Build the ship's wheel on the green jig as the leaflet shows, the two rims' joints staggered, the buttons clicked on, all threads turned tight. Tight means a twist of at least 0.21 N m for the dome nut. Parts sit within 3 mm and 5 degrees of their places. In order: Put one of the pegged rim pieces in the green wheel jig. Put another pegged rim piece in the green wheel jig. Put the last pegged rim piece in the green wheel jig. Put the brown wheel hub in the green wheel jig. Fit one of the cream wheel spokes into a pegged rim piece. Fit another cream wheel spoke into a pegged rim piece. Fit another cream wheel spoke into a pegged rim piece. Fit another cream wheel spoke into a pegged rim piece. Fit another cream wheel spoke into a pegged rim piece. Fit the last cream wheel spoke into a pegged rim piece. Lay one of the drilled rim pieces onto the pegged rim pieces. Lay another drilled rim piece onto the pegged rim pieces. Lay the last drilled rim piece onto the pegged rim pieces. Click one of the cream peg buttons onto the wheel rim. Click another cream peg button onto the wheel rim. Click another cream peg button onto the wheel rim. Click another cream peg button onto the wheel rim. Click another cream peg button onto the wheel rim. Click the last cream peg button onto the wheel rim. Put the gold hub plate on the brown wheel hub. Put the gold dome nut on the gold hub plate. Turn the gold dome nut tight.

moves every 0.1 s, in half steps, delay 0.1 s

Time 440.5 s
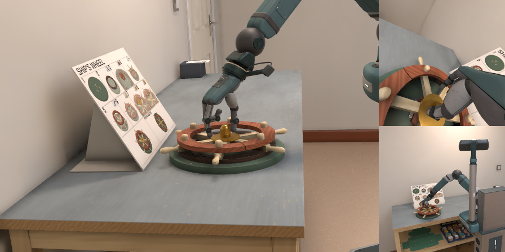C515 R511586562500600500412500453036t518510625i515578626m507543574e598481612

R476500496t498509500
R476500504500502500500t496507499
R478500512500504500500t494505499
R480500518t491505499
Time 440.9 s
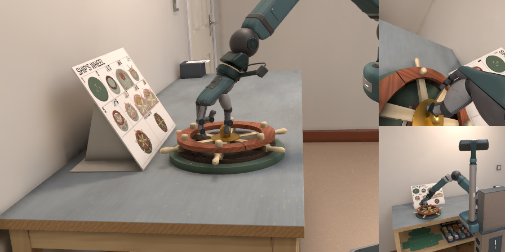C515 R507586561500600500411501454030t523516625i515578626m507543574e596484611

R485500522500504500500
R492502527t485502500
R499500529500502502500t481501500
R505500530t478498501
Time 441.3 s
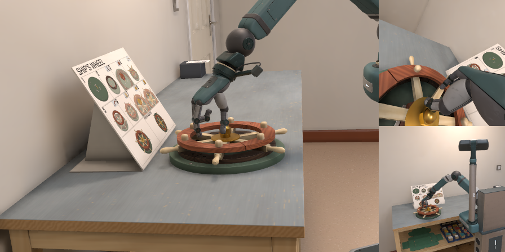C515 R505586564501600500410500457024t533521623i515578626m507543574e595485613

R513500528t474495501
R519500524502498500500t471490502
R525500516t466485502
R529500509502494500500t462479502
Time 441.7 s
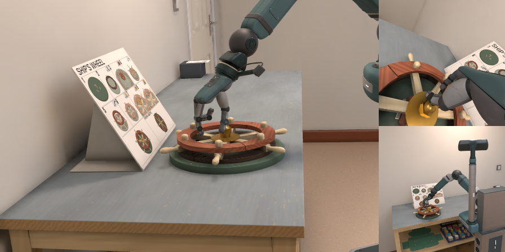C515 R507586567500600499409499459013t539533620i515578626m507543574e596482615

R532500502504492499500t460474502
R532502498t459468501
R537502507503494497500t459463500
R542502518t462457499
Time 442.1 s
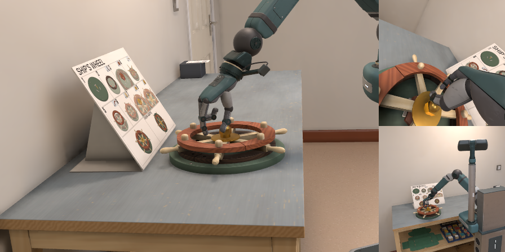C515 R510586565499600499410499457008t530538619i515578626m507543574e598480615

R536504522t461455497
Rt461457495
Rt492497498
R503504487502496501500t514517505
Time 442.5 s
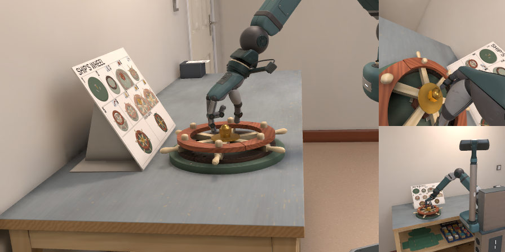C515 R514586570500600499410500457052t492494618i515578626m507543574e601478616

R504500491t519520506
Rt514515503
Rt509507500
hold
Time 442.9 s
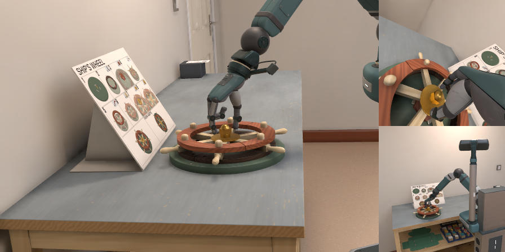C515 R515586568500600500411500455032t511514625i515578626m507543574e601478615

R500498502t503500500i500498500
R500500502505492503500i500497499
R500502500509486504500t501504500i501492499m500500499
R500502500509486504500t500503500i500499500m499500500
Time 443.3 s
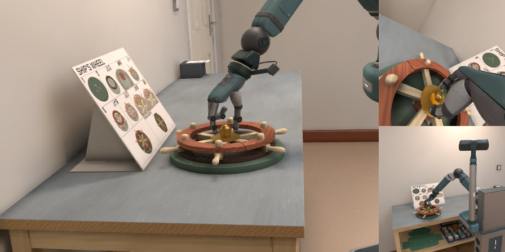C515 R515586568499600502413500452029t515515624i515575625m507543574e601478615

R500500500507490504500t500505500i500496500
R502500500505492503500t500501500i500503500m500500501
hold
Rt500499500
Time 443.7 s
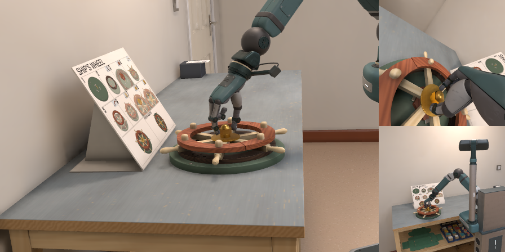C515 R515586568496600507416500445024t515519624i515573625m506543574e601478614

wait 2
R500500500t500505500i500496500
hold
Rt500505500i500496500
Rt500504500i500496500
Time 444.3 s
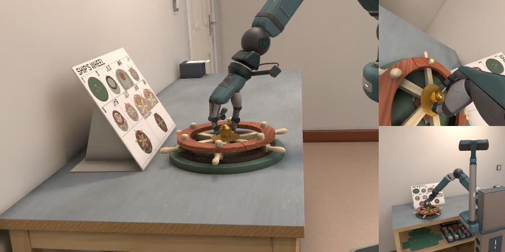C515 R515586568496600507416500445020t515523624i515572625m506543574e601478614

Rt500504500i500496500
Rt500504500i500496500
Rt500501500i500496500
Rt500499500i500496500
Ri500496500
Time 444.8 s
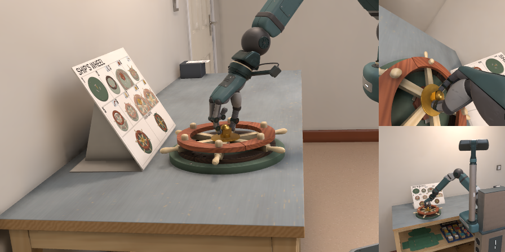C515 R515586568496600507416500445015t515525625i516566625m506543574e601478614

Rt500508499i500495499
Rt502522494i503481494m500500497
Rt503534487i505470486
R500500500496506499500t504536484i506466483m500500497
R499500502490516494500t504536484i506466483m500500497
R497498503485524491500m500500497
R497498503483526492500m500500497
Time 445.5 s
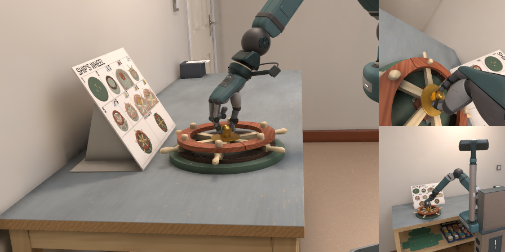C515 R515586568498600504413500450011t515529624i516564625m506544571e601478615

R497500505482528492500t505536484m500500497
R499500504482528494500
R499500504482526494500m500500497
R499500504480526495500
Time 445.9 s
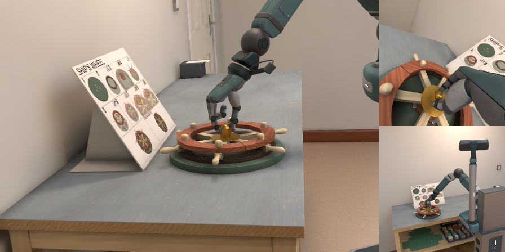C515 R515586568503600491405500468011t514528624i515564625m507544567e600478615

R500500506479528497500m500500497
R500500506479528497500
R501500506479528497500
R501500506477528498500m500501499
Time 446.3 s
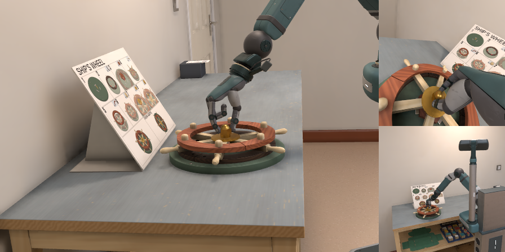C515 R515586568503597476401500487011t514528624i515564625m507544564e601477616

R501500506475528500500
R503502505474526503500
R503502505478520502500
R501500504488512501500
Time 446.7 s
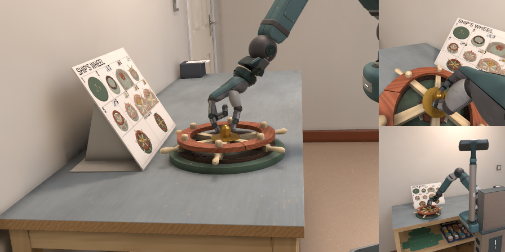C515 R515587568497591459400500507011t514529624i515564625m507545563e601477617

hold
R500500502500500500500
hold
hold
R501500504490510502500
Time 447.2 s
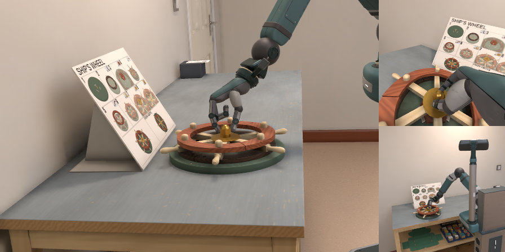C515 R515587569495589454401500512011t514529624i515564625m507545563e601477617

R502502508478518503500
R502504508470522505500
R502504508471522507500
R501502506481514505500
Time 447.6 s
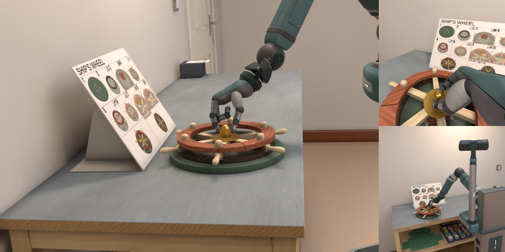C515 R515587569486580442403500524011t514528624i515564625m507545563e601477618

R501502504
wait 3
Rt503519494i503482494
Rt499500500i500499500
Rt500498500i500502500
Rt500496500i500504500
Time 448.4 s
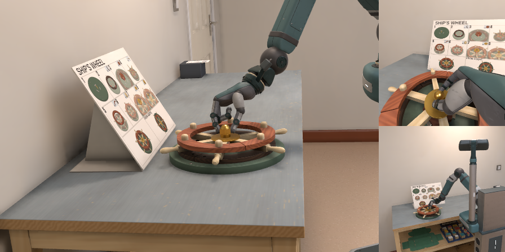C515 R515587569482577438404500528012t513528624i515565625m507545563e600477617

Rt501490500i500510500m500499503
Rt501489500i500511500m500500506
Rt501494500i500506500m500498507
Rt501499500m500500506
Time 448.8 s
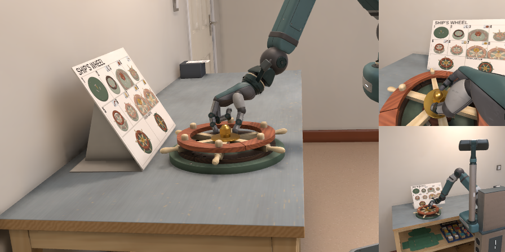C515 R515587569482577438404500528025t514519624i515574625m507544566e600477617

Rm500500505
hold
R500498500509494502500m499500503
R500498498524480506500
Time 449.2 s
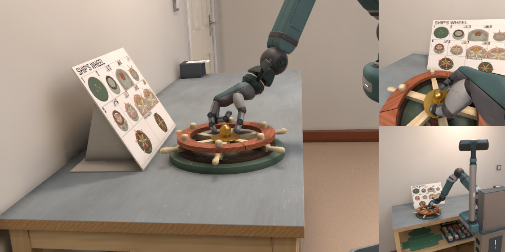C515 R515587569482577438404500528027t515518624i515576625m507544573e600477617

R499496494535470508500
R499496494539466509500
R499496494537466509500
R499496494537466509500
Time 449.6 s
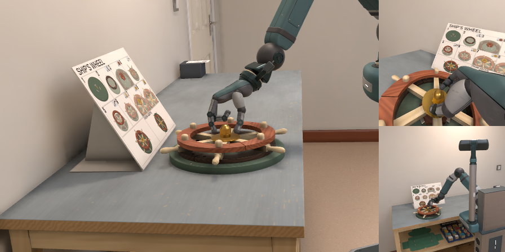C515 R515587569489589457401490505027t515518624i515576625m506543574e601477617

R500498494537464507500
R500498494537464507500
R500498494535462508500
R500498494535462510500
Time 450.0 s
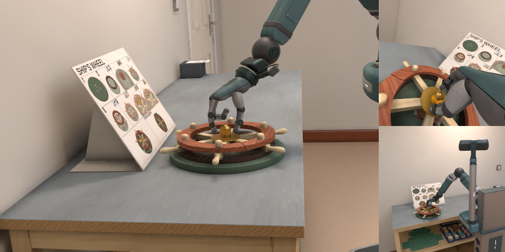C515 R515587569492597477403487479027t515518624i515576625m506543574e601477617

R500498494535462508500
R502500493535462508500
R502500493533462508500
R503500495531462509500
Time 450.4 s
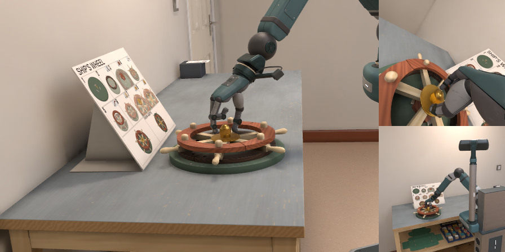C515 R515587568489599499414490450027t515518624i515576625m506543574e602477615

R501500496527466508500
R501500498520474505500
R501500498513484503500
R501500498508490500500
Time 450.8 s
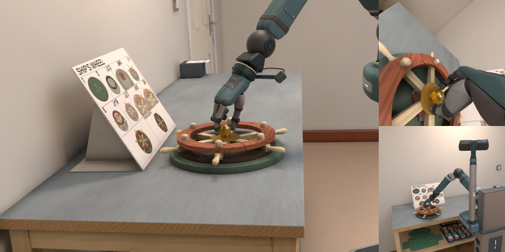C515 R515587568482597515429498430027t515518624i515576625m506543574e602478614

R500500500504494501500
hold
R500500502500500500500
hold
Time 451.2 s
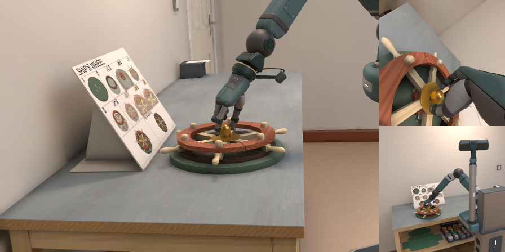C515 R515587568480596518433500426027t515518624i515576625m506543574e602478614

R500500500
Rt500505500i500495500
hold
Rt500505500i500495500
Rt500504500i500495500
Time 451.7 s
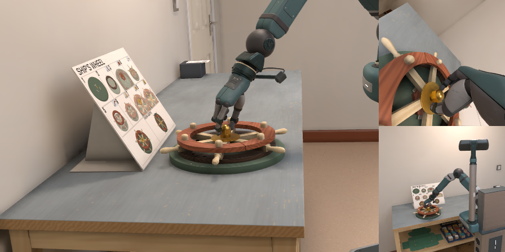C515 R515587568480596518433500426021t515522624i515572625m506543574e602478614

Rt500504500i500495500
Rt500504500i500495500
Rt500505500i500495500
Rt500505500i500495500
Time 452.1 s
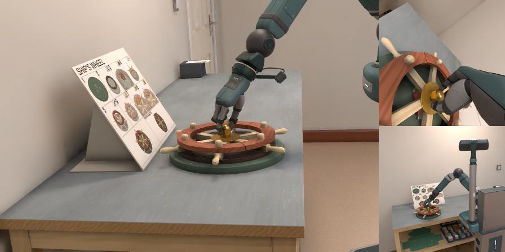C515 R515587568480596518433500426015t515526625i515567626m506543574e602478614

Rt500501500i500498500
Rt501514496i502486496m500500498
Rt503527490i504473489m501500497
Rt504536484i506465483
R500498500497506497500m500500497
R499498502491518490500t504536484i507465483m500500497
R497498503486526487500m500500497
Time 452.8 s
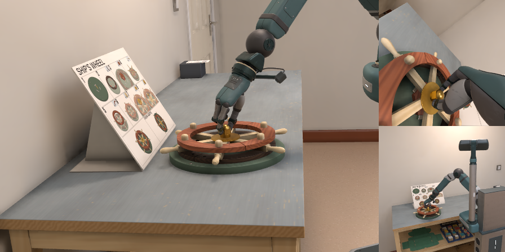C515 R515587568481597518431500427010t515529624i515565625m507543571e601478614

R497498503484528487500m500500497
R495498505483528488500
R495498505483528488500t508536484m500500497
R495498505483528488500
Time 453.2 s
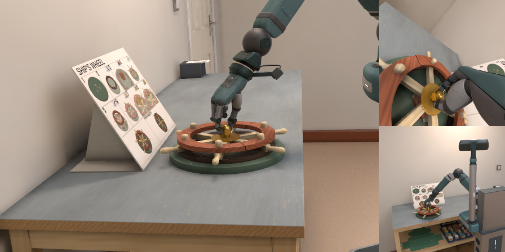C515 R515587568493599509419500442010t511529624i516565625m507544568e601478614

R496498507483530490500t511536484m500500497
R496498507481530490500
R498500507482528492500
R498500509482528492500t513536483m500501498
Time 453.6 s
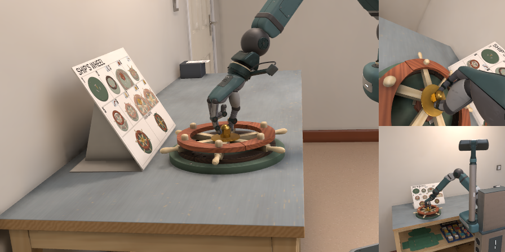C515 R515587568501600497408500460010t509529624i516564625m507544564e600478615

R498500509480530493500
R498500509484524496500
R498500507491512498500
Rt515536484
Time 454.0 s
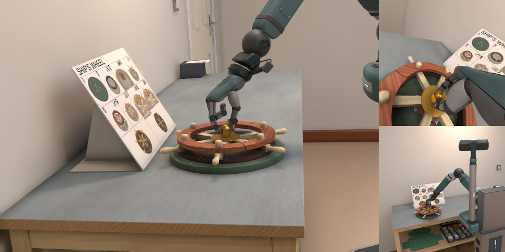C515 R515587568504599484403500477010t509530623i517564625m507545563e600478616

hold
hold
Rt516536484
hold
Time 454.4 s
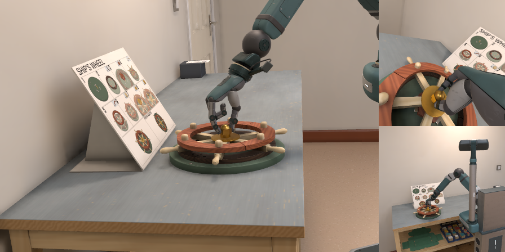C515 R515587568504598483402500479010t509529623i517564625m507545563e600478616

hold
R499500504498504499500t517537483
R499500504496508499500
R499500504494508500500
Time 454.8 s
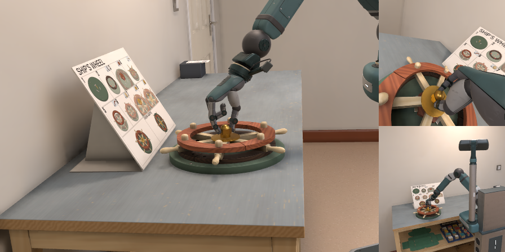C515 R515587568504598482402500479011t510529624i517564625m507545563e600478616

R499500504494508500500
hold
hold
Rt518537483i506466484
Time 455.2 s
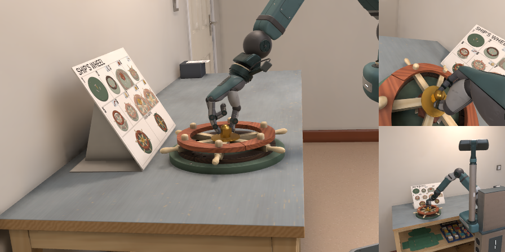C515 R515587568503598479401500484011t510529624i517564625m507545563e601478616

hold
hold
hold
hold
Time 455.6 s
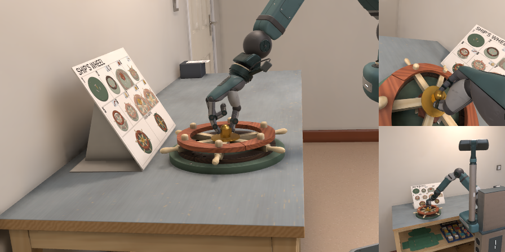C515 R515587568503598479401500483011t511529624i515565625m507545562e601478616

R498500507
Rt518538482i507467484
hold
R498498507
hold
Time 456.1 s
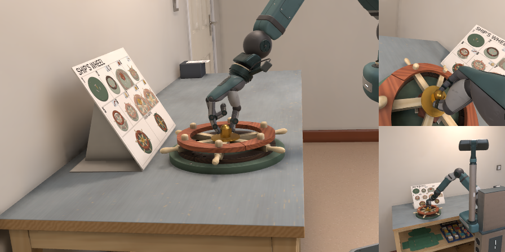C515 R515587569503598479401500483011t513529624i515565625m507545562e601478616

R498500507498504499500
R498500507494510500500
R498500509489516499500
R498500509485518498500
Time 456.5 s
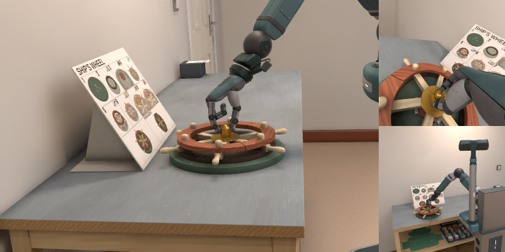C515 R515587569503597477401500485011t513529624i515565625m507545562e601477617

R498500509485518498500
R498500507491512498500
R498500507496506499500
hold
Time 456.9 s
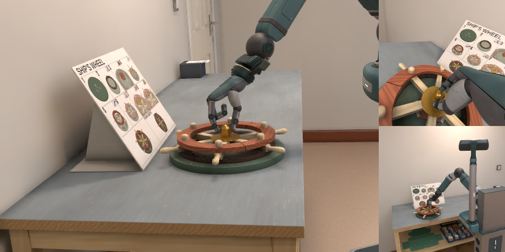C515 R515587569501595469400500495011t513529624i515565625m507545562e601477617

hold
hold
R498500509490512501500
R499500511482522501500
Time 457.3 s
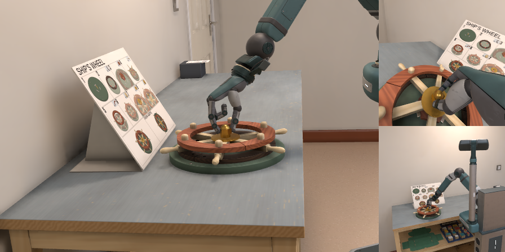C515 R515587569501595468400500496011t513529624i515565625m507545562e601477617

R499502511475526500500t518538482i507467485
R499502511475526500500
R499500511484518500500
hold
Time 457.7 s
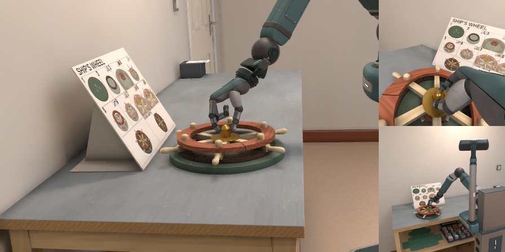C515 R515587569494589454401500512012t513529624i515565625m507545562e601477617

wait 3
Rt511520494i503482494
Rt501500500i500499500
Rt500498500i500502500
Rt501496500i500504500
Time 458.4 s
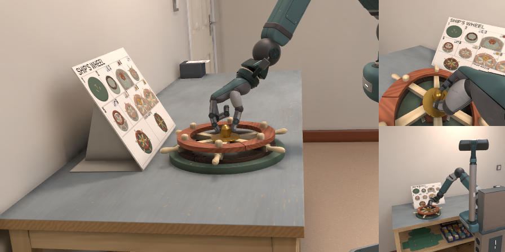C515 R515587569494588453401500513014t512527624i515567626m507545562e601477618

Rt502490500i500509500m500499503
Rt503485499i500515499m500499506
Rt502488500i500510500
Rt501495500i500504499m500500506
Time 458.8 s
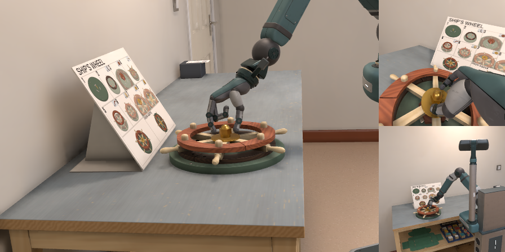C515 R515587570493588453401500514031t514516624i515579626m507543567e601477618

Ri500499500m500500506
R500500500t500502500
R500494500m500500503
R500482500500498502500
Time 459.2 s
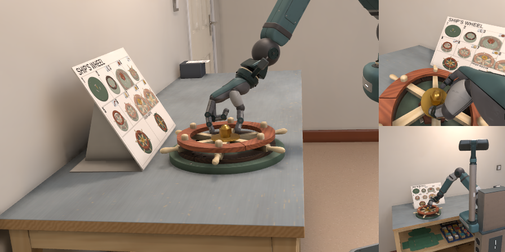C515 R515587570493588453401500514033t515514624i515580625m507543573e601477618

R504460501
R509436504
R526424514
R550428527
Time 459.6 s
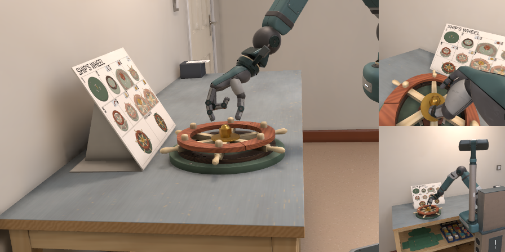C515 R516577570493588453401499514032t515514624i515579625m507543574e606472620

R569438536
R576444539
R578446540501500498500
R580448540501502498500
